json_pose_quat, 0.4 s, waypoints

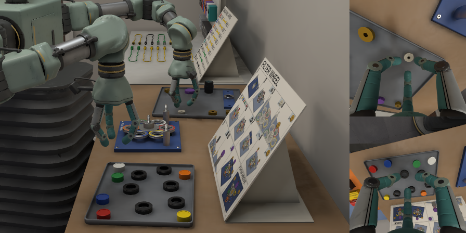R 412 -329 133, 0 0 -100, 50 87 0, 37, tips 0 -27 146, 23 13 147, -23 13 147. L 472 242 45, 0 0 -100, -45 -89 0, 33, tips 0 25 147, 21 -12 146, -21 -12 147. Base. Camera 753 -1381 573, -17 93 -33, 98 19 1
{"right": {"position": [0.412, -0.329, 0.133], "rotation": [0.001, 0.258, 0.966, 0.001], "gripper": 0.037, "thumb": [0.000, -0.027, 0.146], "index": [0.023, 0.013, 0.147], "middle": [-0.023, 0.013, 0.147]}, "left": {"position": [0.472, 0.242, 0.045], "rotation": [0.001, -0.973, 0.233, -0.001], "gripper": 0.033, "thumb": [0.000, 0.025, 0.147], "index": [0.021, -0.012, 0.146], "middle": [-0.021, -0.012, 0.147]}, "base": [0.000, 0.000, 0.000]}

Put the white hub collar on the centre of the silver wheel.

{"right": {"thumb": [0.000, -0.026, 0.147], "index": [0.023, 0.014, 0.147], "middle": [-0.023, 0.014, 0.147]}, "left": {"position": [0.472, 0.236, 0.045], "rotation": [0.001, -0.949, 0.317, -0.001], "index": [0.021, -0.013, 0.146]}}
